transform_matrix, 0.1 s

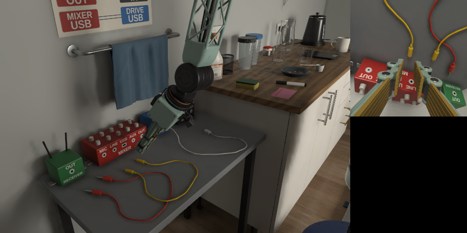R 539 -702 82, 15 -56 -82, 96 27 0, 25. Camera 1062 -55 584, -66 -62 -43, -67 74 -3
matrix: -0.219 0.963 0.154 0.539 0.785 0.268 -0.558 -0.702 -0.579 -0.001 -0.815 0.082; gripper: 0.025

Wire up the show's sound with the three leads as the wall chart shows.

matrix: -0.219 0.963 0.156 0.539 0.786 0.269 -0.557 -0.703 -0.578 0.001 -0.816 0.078
